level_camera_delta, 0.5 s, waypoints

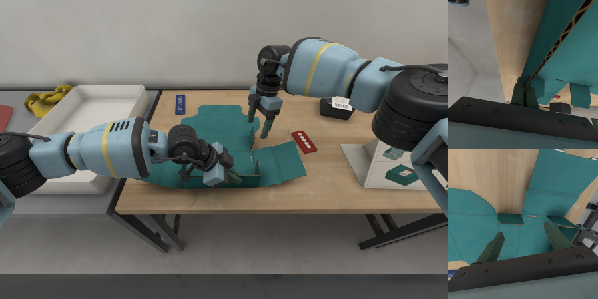R 111 403 439, -11 98 -16, 37 -11 -92, 83. L 40 456 271, 64 77 3, -2 -2 100, 3. Base. Head 0 50. Camera 1318, 0 77 64, 100 0 0

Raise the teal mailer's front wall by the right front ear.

R502550526515541485507 L500511499498501500497 B500500500
